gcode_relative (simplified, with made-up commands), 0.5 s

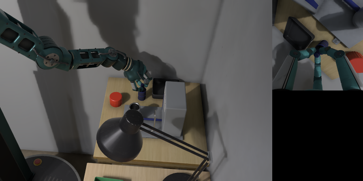R 477 403 867, 28 23 -93, -89 -31 -34, 12, tips 0 -14 152, 12 7 152, -13 7 153. Base. Camera 686 -498 1804, -18 67 -72, 96 28 3

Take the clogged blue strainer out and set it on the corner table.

G91 G1 X0.1 Y0.1 Z-0.2 A0.1 B0.0 C-0.8 S20.0
M100 (thumb) 0.0 -9.9 2.5
M100 (index) 11.4 5.3 3.8
M100 (middle) -12.5 7.4 4.4
